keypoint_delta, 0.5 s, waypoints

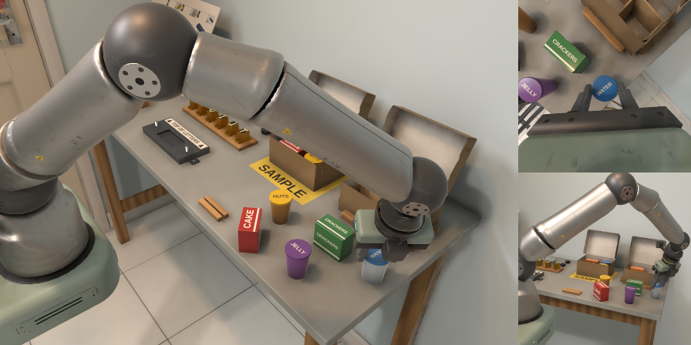R 205 546 509, 1 94 34, 100 0 -3, 47. Base. Camera 610, 0 59 81, 100 0 0

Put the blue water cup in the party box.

R503432510513500506503500493 B500500500
